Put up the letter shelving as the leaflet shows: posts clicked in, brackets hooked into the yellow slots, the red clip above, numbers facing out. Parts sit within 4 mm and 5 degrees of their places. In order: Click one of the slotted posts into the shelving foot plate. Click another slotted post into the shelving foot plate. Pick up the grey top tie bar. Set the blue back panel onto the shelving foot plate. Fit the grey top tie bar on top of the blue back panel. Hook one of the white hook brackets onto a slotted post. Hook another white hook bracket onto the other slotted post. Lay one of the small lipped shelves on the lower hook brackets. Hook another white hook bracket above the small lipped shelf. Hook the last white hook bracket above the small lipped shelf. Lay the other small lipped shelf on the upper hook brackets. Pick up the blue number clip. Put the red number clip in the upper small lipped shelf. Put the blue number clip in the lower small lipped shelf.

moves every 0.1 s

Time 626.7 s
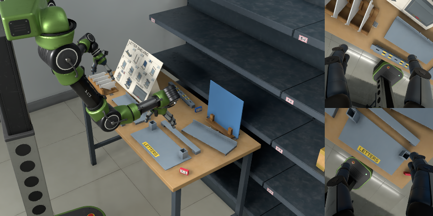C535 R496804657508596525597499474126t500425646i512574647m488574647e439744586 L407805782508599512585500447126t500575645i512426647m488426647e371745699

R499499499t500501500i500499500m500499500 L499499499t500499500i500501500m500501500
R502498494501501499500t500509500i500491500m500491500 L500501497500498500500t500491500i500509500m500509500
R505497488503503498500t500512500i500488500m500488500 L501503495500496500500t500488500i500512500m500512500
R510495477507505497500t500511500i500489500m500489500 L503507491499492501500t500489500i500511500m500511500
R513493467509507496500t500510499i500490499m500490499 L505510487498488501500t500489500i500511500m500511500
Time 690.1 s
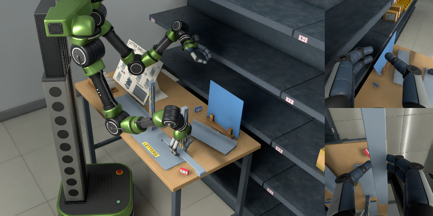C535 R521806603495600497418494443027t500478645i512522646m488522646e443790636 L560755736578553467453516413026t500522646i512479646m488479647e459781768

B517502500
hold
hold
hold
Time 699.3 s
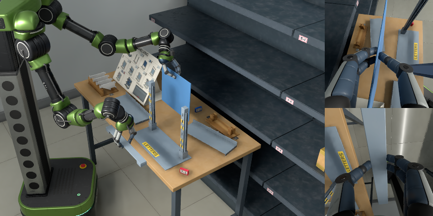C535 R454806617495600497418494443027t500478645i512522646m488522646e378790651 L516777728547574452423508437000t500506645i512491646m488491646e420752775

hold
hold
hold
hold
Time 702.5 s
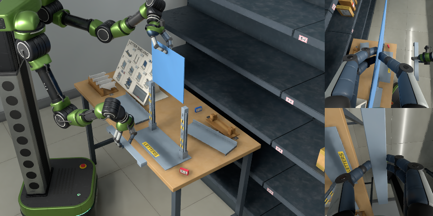C535 R454806617495600497418494443027t500477645i512522646m488522646e378790652 L504713677548574453423510437000t500506645i512491646m488491646e424717745

hold
hold
hold
L498498503
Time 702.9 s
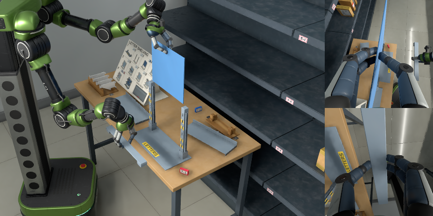C535 R454806617495600497418494443027t500477645i512522646m488522646e378790652 L504713677548574453423510437000t500506645i512491646m488491646e424717745

hold
hold
L500501498502500501500
L501503496503501502500
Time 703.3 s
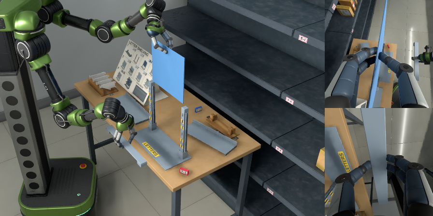C535 R454806617495600497418494443027t500477645i512522646m488522646e378790652 L504713677548574453423510437000t500506645i512491646m488492646e425717745

L501505495503501502500
L499506498
L499506499
L499504500
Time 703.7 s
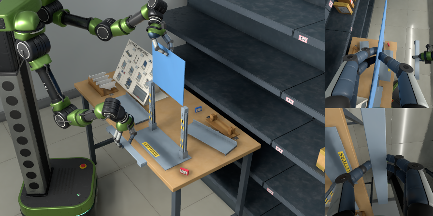C535 R454806617495600497418494443027t500477645i512522646m488522646e378790652 L505715676546576455422510438000t500506645i512491646m488491646e424714744

L500502499
L500502499
L499502500t500476486i500523488m500523487
L497502502499500499500
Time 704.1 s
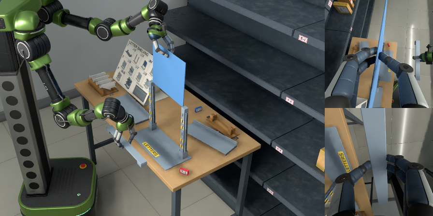C535 R454806617495600497418494443027t500477645i512522646m488522646e378790652 L505717675546576455422510438000t500506645i512491646m488492646e424714743

L496503504
L495505505
L495506506498500499500
L495507506
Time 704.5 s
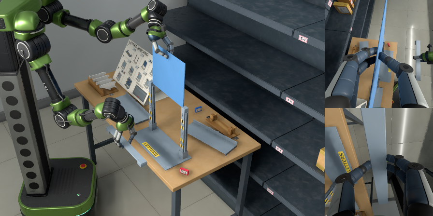C535 R454806617495600497418494443027t500477645i512522646m488522646e378790652 L505718676547575454422510438000t500506645i512491646m488492646e424718744

L495509506498500499500
L496509505
L496510503
L497509502
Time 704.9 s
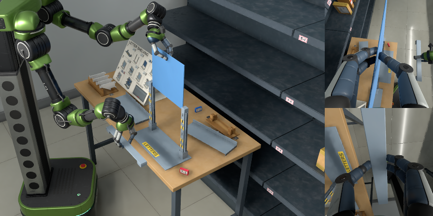C535 R454806617495600497418494443027t500477645i512522646m488522646e378790651 L504722677547574453422510438000t500506645i512491646m488492646e423723745

hold
L498503502
hold
hold
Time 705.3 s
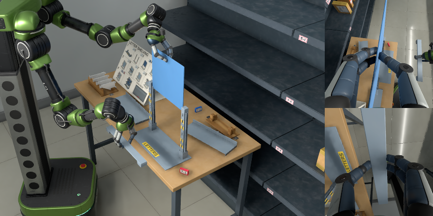C535 R454806617495600497418494443027t500477645i512522646m488522646e378790651 L504724677547574453422510438000t500506645i512491646m488492646e423725745

hold
L498505501
L498513501
L498523501
L498531502
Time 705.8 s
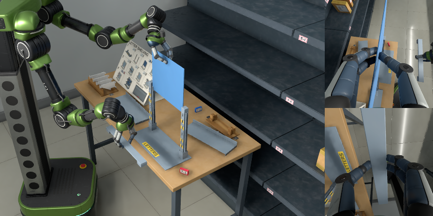C535 R454806617495600497418494443027t500477645i512522646m488522646e378790652 L504727677547574453422510438000t500506645i512491646m488492646e423727745

L499540502
L499546502
L499552502
L498557502
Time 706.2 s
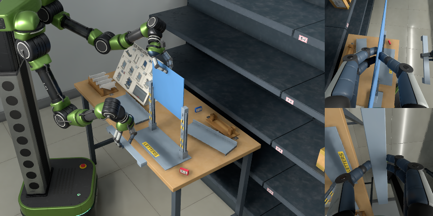C535 R454806617495600497418494443027t500477645i512522646m488522646e378790651 L504739677547574453422510438000t500506645i512491646m488492646e420736747

L498560502
L498560502
L498558501
L498555501
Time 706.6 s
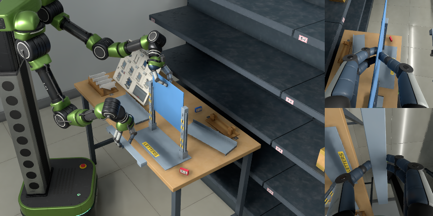C535 R454806617495600497418494443027t500477645i512522646m488522646e378790651 L504759677547574453422510438000t500506645i512491646m488492646e416745748

L498550501
L497545501
L498537502
L498530502
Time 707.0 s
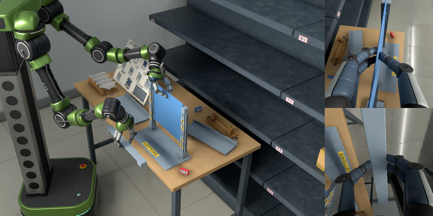C535 R454806617495600497418494443027t500477645i512522646m488522646e378790651 L504777677547574453422510438000t500506645i512491646m488492646e414751749

L498522502
L498516501
L498510501
L498507501
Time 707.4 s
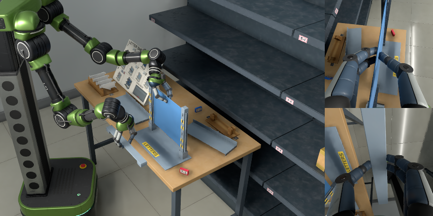C535 R454806617495600497418494443027t500477645i512522646m488522646e378790651 L504784677547574453422510438000t500506645i512491646m488492646e413752750

Lt500477487i500523487
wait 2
Lt500488494i500512494m500512494
Lt500499500i500500501m500500501
Lt500501500i500499500m500499500
Lt500502500i500497500m500497500
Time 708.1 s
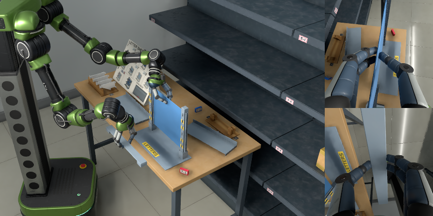C535 R454806617495600497418494443027t500477645i512522646m488522646e378790651 L504785677547574453422510438001t500507645i512490647m488490647e413753750

Lt500503499i500497499m500497499
Lt500510500i500492500m500492500
Lt500515500i500488500m500488500
Li500491500m500491500
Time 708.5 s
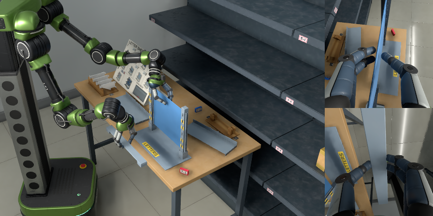C535 R454806617495600497418494443027t500477645i512522646m488522646e378790651 L504785677547574453422510438017t500517645i512483646m488483646e413753750

Li500495500m500495500
hold
L498497503
L495493506
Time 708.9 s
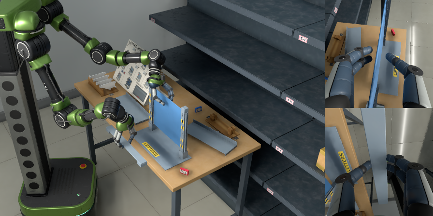C535 R454806617495600497418494443027t500477645i512522646m488522646e378790651 L504785677547574453422510438029t500524645i512478646m488478646e413753750

L492486511
L488480516
L487475518
L486474519
